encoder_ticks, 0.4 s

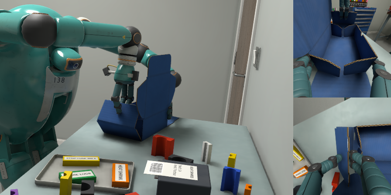R joints 94 48 -73 99 90 -95 -20, 459 -120 102, 0 -12 -99, -1 99 -12, 0, tips 0 -7 142, 12 8 145, -12 8 145. L joints 53 67 -57 95 143 -49 3, 456 132 51, 2 -90 -43, -100 -2 -1, 126, tips 0 80 143, 12 -77 144, -12 -76 145. Torso joints 474. Base. Camera 1015 -1120 393, -41 89 -21, 89 44 9
3112,2593,1219,3179,3070,965,1823,0,0,-7,142,12,8,145,-12,8,145,2647,2811,1404,3124,3678,1489,2078,126,0,80,143,12,-77,144,-12,-76,145,474,0,0,2048

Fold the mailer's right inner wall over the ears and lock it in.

3190,2466,1186,3087,3083,888,1871,0,0,3,138,12,0,141,-12,0,141,2645,2806,1400,3122,3673,1493,2076,125,0,58,150,12,-60,150,-12,-58,151,474,0,0,2048
